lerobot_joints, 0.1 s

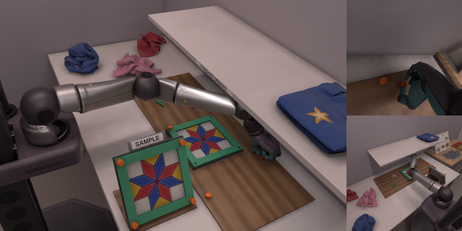R joints -3 95 -93 45 92 52 6, 761 -286 16, 0 0 -100, 69 -72 0, 10, tips 17 29 106, 17 65 108, 7 44 74, -10 40 66, -22 39 60. Torso joints 645. Base. Camera 52 -810 851, 39 67 -64, 89 -45 7
{"j1.pos": -3.1, "j2.pos": 94.7, "j3.pos": -93.0, "j4.pos": 44.9, "j5.pos": 92.1, "j6.pos": 51.7, "j7.pos": 5.7, "grip.pos": 11, "thumb_x.pos": 17.4, "thumb_y.pos": 29.3, "thumb_z.pos": 106.3, "index_x.pos": 17.5, "index_y.pos": 65.3, "index_z.pos": 108.0, "middle_x.pos": 6.7, "middle_y.pos": 43.7, "middle_z.pos": 74.0, "ring_x.pos": -9.7, "ring_y.pos": 39.9, "ring_z.pos": 65.7, "little_x.pos": -21.6, "little_y.pos": 39.1, "little_z.pos": 59.8, "t1.pos": 645.0, "forward.pos": 0.0, "left.pos": 0.0, "turn_left.pos": 0.0}

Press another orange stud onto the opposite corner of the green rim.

{"j1.pos": -3.1, "j2.pos": 94.7, "j3.pos": -92.9, "j4.pos": 45.0, "j5.pos": 92.1, "j6.pos": 51.6, "j7.pos": 5.5, "grip.pos": 4, "thumb_x.pos": 17.4, "thumb_y.pos": 33.2, "thumb_z.pos": 106.3, "index_x.pos": 17.5, "index_y.pos": 60.4, "index_z.pos": 108.0, "middle_x.pos": 6.6, "middle_y.pos": 43.8, "middle_z.pos": 74.2, "ring_x.pos": -9.7, "ring_y.pos": 39.9, "ring_z.pos": 65.4, "little_x.pos": -21.5, "little_y.pos": 39.3, "little_z.pos": 59.6, "t1.pos": 645.0, "forward.pos": 0.0, "left.pos": 0.0, "turn_left.pos": 0.0}
